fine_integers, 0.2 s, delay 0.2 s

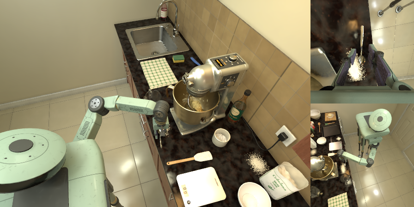R 317 -500 56, 0 0 -100, 19 98 0, 34. Camera -204 -303 1037, 60 -19 -78, -30 -95 0
31697,-50044,5607,2997,31268,9,3412

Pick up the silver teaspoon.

31539,-50123,4748,3071,31263,9,3412
